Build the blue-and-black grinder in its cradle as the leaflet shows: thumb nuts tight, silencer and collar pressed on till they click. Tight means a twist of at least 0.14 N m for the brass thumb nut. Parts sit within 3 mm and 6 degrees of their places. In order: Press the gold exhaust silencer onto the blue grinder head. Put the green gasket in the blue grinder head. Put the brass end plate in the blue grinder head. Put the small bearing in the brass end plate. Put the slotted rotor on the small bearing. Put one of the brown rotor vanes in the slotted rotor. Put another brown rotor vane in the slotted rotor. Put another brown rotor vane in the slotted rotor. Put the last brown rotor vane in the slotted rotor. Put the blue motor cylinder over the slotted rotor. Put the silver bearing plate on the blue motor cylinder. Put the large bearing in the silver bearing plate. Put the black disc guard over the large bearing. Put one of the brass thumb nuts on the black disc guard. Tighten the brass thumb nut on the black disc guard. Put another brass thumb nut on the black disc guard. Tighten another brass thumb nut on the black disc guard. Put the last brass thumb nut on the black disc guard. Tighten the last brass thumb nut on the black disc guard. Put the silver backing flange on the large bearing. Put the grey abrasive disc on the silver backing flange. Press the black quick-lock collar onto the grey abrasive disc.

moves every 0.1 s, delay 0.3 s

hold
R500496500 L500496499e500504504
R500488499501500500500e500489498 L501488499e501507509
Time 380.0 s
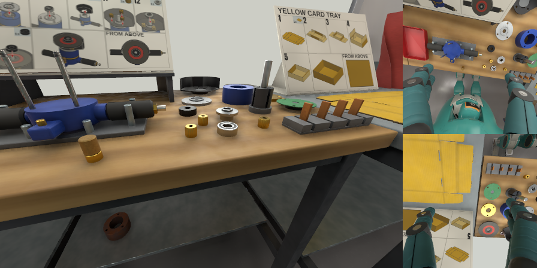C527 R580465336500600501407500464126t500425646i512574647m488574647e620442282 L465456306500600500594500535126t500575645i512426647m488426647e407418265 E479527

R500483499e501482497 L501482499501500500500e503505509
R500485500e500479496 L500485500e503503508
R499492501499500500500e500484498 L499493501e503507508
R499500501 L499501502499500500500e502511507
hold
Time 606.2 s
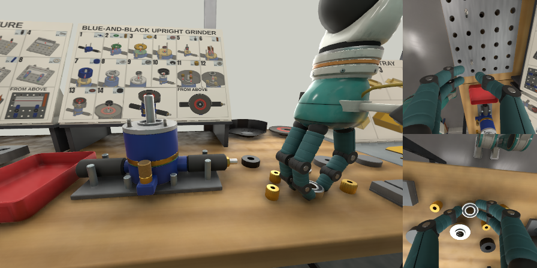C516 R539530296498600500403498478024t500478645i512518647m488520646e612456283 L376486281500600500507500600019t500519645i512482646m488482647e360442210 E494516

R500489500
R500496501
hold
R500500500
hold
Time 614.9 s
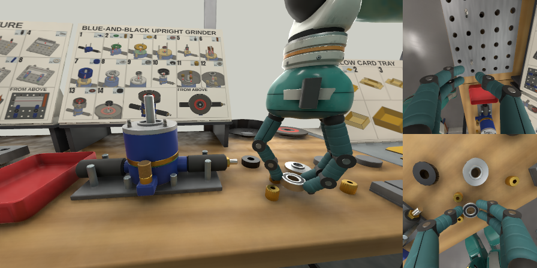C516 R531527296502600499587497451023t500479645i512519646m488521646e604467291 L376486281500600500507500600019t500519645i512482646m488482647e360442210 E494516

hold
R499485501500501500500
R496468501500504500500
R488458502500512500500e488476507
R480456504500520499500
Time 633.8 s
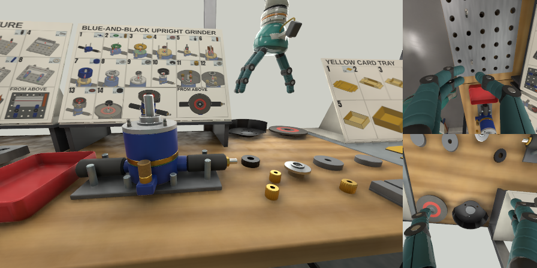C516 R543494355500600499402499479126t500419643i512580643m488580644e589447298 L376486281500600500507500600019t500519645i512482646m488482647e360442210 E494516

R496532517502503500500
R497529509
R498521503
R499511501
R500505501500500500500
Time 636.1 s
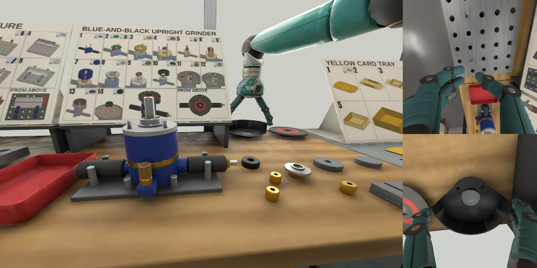C516 R539523374500600500400500499126t500419643i512580643m488580644e569463306 L376487281500600500507500600019t500519645i512482646m488482647e360442210 E494516

hold
Rt500509503m500490503
R499500500t500510503i500497501m500496501
Rt500511504i500490504m500491503
R498500499t500518506i500482507m500486505
Rt500527506i500475507m500477506
Ri500478506m500480505
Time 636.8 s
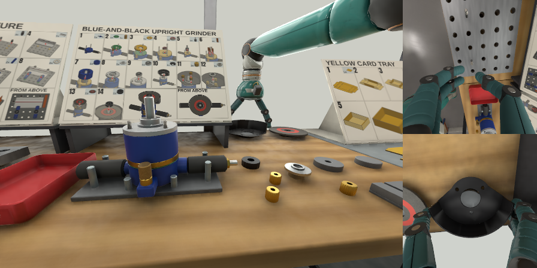C516 R539524374500600500400500499126t500425645i512581643m488575645e569464306 L376487281500600500507500600019t500519645i512482646m488482647e360442210 E494516

Rt500531506i500475507m500478506
hold
R500500500
R501494500
R504488501
R509481502e504487499
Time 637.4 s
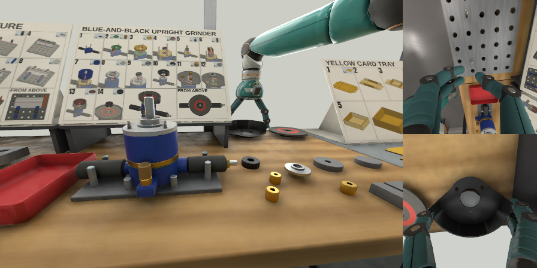C516 R539524374500600500400500499126t500428646i512576644m488572647e569464306 L376487281500600500507500600019t500519645i512482646m488482647e360442210 E494516

R511480502
R507486501
R502494500
hold
hold
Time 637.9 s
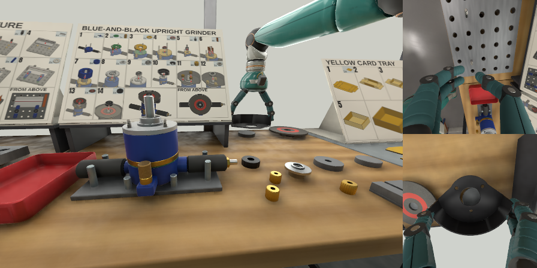C516 R542517374500600500400500499126t500428646i512577644m488571647e571460305 L376486281500600500507500600019t500519645i512482646m488482647e360442210 E494516

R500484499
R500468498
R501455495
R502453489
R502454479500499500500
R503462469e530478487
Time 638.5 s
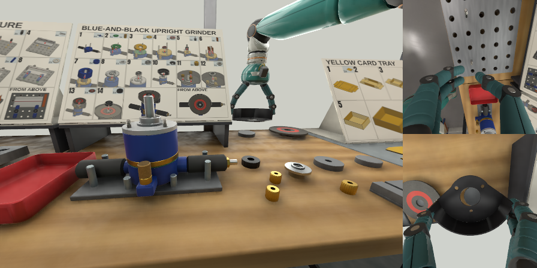C516 R543512374500600500400500499126t500428646i512577644m488571647e571456305 L376486281500600500507500600019t500519645i512482646m488482647e360442210 E494516

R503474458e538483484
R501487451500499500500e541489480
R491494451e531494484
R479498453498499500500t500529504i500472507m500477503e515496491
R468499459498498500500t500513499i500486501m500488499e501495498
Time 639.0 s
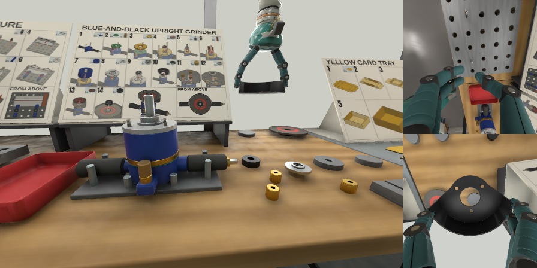C516 R544489360500600500400500498126t500428646i512577644m488571647e584445299 L376486281500600500507500600019t500519645i512482646m488482647e360442210 E494516

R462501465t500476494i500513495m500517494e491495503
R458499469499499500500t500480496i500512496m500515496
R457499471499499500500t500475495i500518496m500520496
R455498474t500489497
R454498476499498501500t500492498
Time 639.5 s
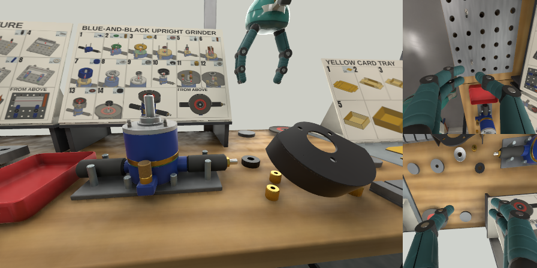C516 R531486337500600501400500495074t500457651i512549651m488547651e590441295 L376486281500600500507500600019t500519645i512482646m488482647e360442210 E494516

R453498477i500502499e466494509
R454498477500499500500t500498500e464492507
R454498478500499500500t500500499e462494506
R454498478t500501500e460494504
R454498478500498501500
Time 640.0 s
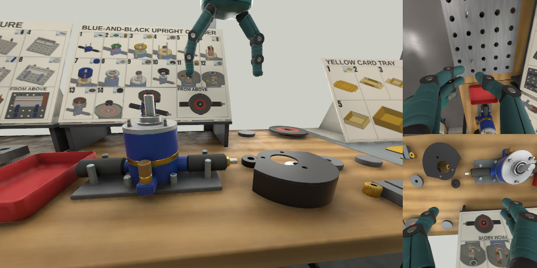C516 R506485324500600500400500493118t500432646i512567647m488567647e575439300 L376486281500600500507500600019t500519645i512482646m488482647e360442210 E494516

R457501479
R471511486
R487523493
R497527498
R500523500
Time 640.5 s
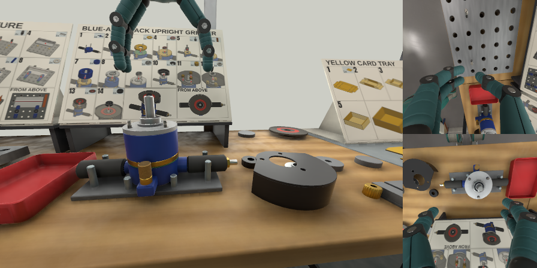C516 R481485312500600500400500490118t500432645i512567647m488567647e554437302 L376487281500600500507500600019t500519645i512482646m488482647e360442210 E494516

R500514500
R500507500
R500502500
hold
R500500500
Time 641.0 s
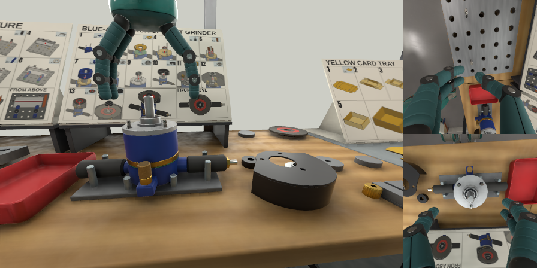C516 R477496310500600500400500490118t500432645i512567647m488567647e551443304 L376486281500600500507500600019t500519645i512482646m488482647e360442210 E494516

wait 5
R500488500t500492499i500509499m500509499e499491498
R502475500499499499500t500484495i500516495m500516495e500485495
R511468499496497499500e507484495
R524471499491495499500
R537483498486492498500t500496498
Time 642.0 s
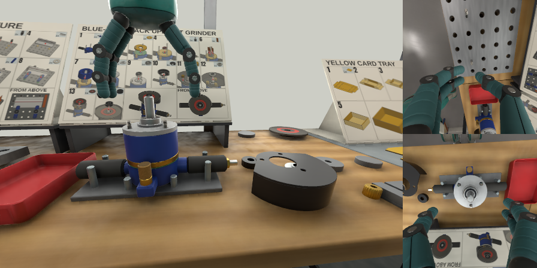C516 R477493310500600500400500490126t500428645i512571646m488572646e551442304 L376487281500600500507500600019t500519645i512482646m488482647e360442210 E494516

R547502497482489496500
R551510496481488495500m500501499e529511501
R551512496481488494500e527505498
R550513495482489493500e523500496
R548515495482489492500e519498495
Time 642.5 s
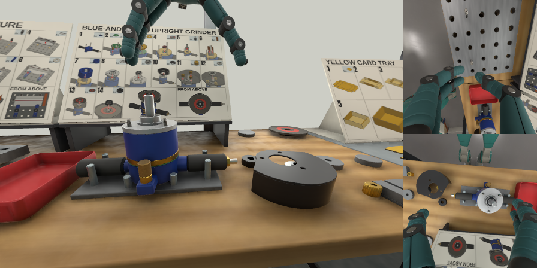C516 R495485308505597477403500476126t500416640i512582642m488582642e561440303 L376486281500600500507500600019t500519645i512482646m488482647e360442210 E494516

R544519496484490492500e512496496
R539524497486491493500e509501498
R532528497489492494500e506503499
R525533497491494495500e502508502
R517534498495496496500
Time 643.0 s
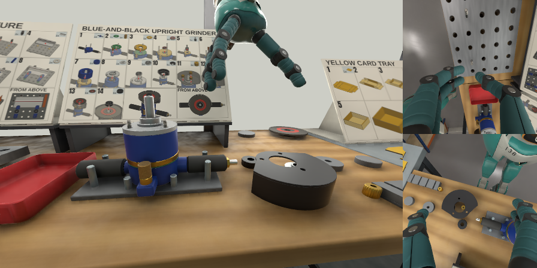C516 R522494305524583450410500457126t500415640i512582642m488583641e574441301 L376486281500600500507500600019t500519645i512482646m488482647e360442210 E494516

R511534499497497498500
R506531499498498499500
R502525500
R500515500
R500507500
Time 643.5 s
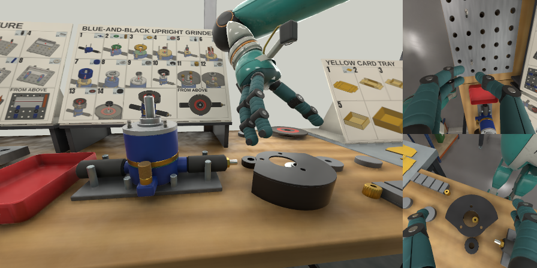C516 R533512303534574443414500448126t500415640i512582642m488583641e575447302 L376487281500600500507500600019t500519645i512482646m488482647e360442210 E494516

hold
hold
hold
R498508501e494501502
R496516501
R497518501
